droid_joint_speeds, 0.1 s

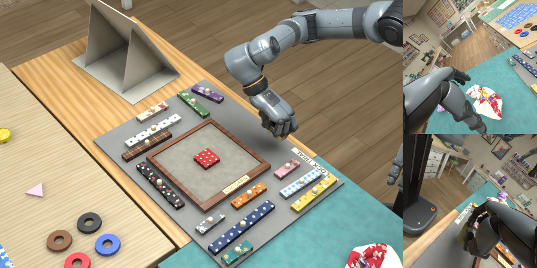R joints -15 61 28 120 110 -97 -64, 373 -376 65, 1 7 -100, 9 99 7, 1, tips 17 32 107, 25 55 108, 6 44 66, -13 41 58. L joints 101 49 -62 99 -104 94 -110, 505 -29 287, 0 0 -100, -100 0 0, 96, tips 17 13 122, 29 -106 123, 6 -107 125, -18 -107 121. Torso joints 654. Camera 1352 80 1114, -58 -41 -70, -58 81 0

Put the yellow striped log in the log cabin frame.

[-0.07, -0.08, 0.17, -0.15, -0.44, 0.53, 0.68, 1.00, 0.000, 0.000, 0.000, 0.000, 0.000, 0.000, 0.000, 0.000, 0.000, 0.000, 0.000, 0.000, 0.00, 0.01, 0.00, 0.01, 0.00, 0.00, 0.00, 0.00, 0.000, 0.000, 0.000, 0.000, 0.000, 0.000, 0.000, 0.000, 0.000, 0.000, 0.000, 0.000, 0.000]
